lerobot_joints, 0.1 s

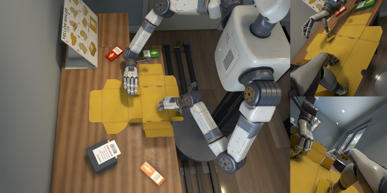R joints 65 30 -120 62 29 63 36, 514 -44 75, 2 79 -62, 3 62 79, 96, tips 15 -11 122, 21 106 124, 4 107 125, -12 107 122, -28 104 102. L joints 7 31 -61 125 2 -75 39, 318 43 21, -8 5 -100, -87 48 9, 83, tips 15 2 125, 21 -96 125, 3 -95 124, -12 -96 122, -28 -97 106. Torso joints 765. Camera 568 620 1256, -8 -47 -88, -100 8 5
{"right_j1.pos": 64.9, "right_j2.pos": 30.5, "right_j3.pos": -119.6, "right_j4.pos": 62.2, "right_j5.pos": 29.2, "right_j6.pos": 62.6, "right_j7.pos": 36.1, "right_grip.pos": 100, "right_thumb_x.pos": 15.1, "right_thumb_y.pos": -11.2, "right_thumb_z.pos": 122.5, "right_index_x.pos": 21.5, "right_index_y.pos": 106.1, "right_index_z.pos": 123.9, "right_middle_x.pos": 3.5, "right_middle_y.pos": 106.6, "right_middle_z.pos": 125.4, "right_ring_x.pos": -12.4, "right_ring_y.pos": 107.0, "right_ring_z.pos": 121.7, "right_little_x.pos": -28.1, "right_little_y.pos": 104.2, "right_little_z.pos": 102.3, "left_j1.pos": 7.5, "left_j2.pos": 31.4, "left_j3.pos": -60.6, "left_j4.pos": 124.8, "left_j5.pos": 1.7, "left_j6.pos": -74.8, "left_j7.pos": 39.3, "left_grip.pos": 87, "left_thumb_x.pos": 15.2, "left_thumb_y.pos": 2.3, "left_thumb_z.pos": 124.5, "left_index_x.pos": 21.2, "left_index_y.pos": -96.4, "left_index_z.pos": 125.2, "left_middle_x.pos": 3.4, "left_middle_y.pos": -95.3, "left_middle_z.pos": 124.5, "left_ring_x.pos": -12.5, "left_ring_y.pos": -96.5, "left_ring_z.pos": 121.6, "left_little_x.pos": -28.2, "left_little_y.pos": -97.4, "left_little_z.pos": 106.0, "t1.pos": 764.5}

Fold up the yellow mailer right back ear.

{"right_j1.pos": 63.4, "right_j2.pos": 28.9, "right_j3.pos": -119.1, "right_j4.pos": 59.8, "right_j5.pos": 29.3, "right_j6.pos": 63.1, "right_j7.pos": 35.7, "right_grip.pos": 100, "right_thumb_x.pos": 15.0, "right_thumb_y.pos": -8.3, "right_thumb_z.pos": 123.0, "right_index_x.pos": 21.5, "right_index_y.pos": 106.2, "right_index_z.pos": 123.9, "right_middle_x.pos": 3.5, "right_middle_y.pos": 106.4, "right_middle_z.pos": 125.4, "right_ring_x.pos": -12.3, "right_ring_y.pos": 106.5, "right_ring_z.pos": 121.6, "right_little_x.pos": -28.1, "right_little_y.pos": 104.4, "right_little_z.pos": 102.4, "left_j1.pos": 7.8, "left_j2.pos": 31.2, "left_j3.pos": -60.8, "left_j4.pos": 123.9, "left_j5.pos": 3.4, "left_j6.pos": -75.3, "left_j7.pos": 38.8, "left_grip.pos": 87, "left_thumb_x.pos": 15.2, "left_thumb_y.pos": 2.0, "left_thumb_z.pos": 123.8, "left_index_x.pos": 21.6, "left_index_y.pos": -95.0, "left_index_z.pos": 125.4, "left_middle_x.pos": 5.3, "left_middle_y.pos": -96.3, "left_middle_z.pos": 126.4, "left_ring_x.pos": -12.5, "left_ring_y.pos": -96.0, "left_ring_z.pos": 121.7, "left_little_x.pos": -28.2, "left_little_y.pos": -97.3, "left_little_z.pos": 106.1, "t1.pos": 764.1}
